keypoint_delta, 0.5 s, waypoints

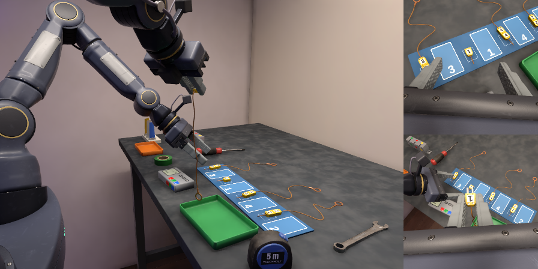R -12 66 626, 38 64 67, 87 0 -49, 15. L 7 275 796, 74 67 -9, -12 0 -99, 88. Camera 1182, 0 26 97, 100 0 0

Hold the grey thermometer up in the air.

R500500500512500493487500508 L446510575397496424517497369
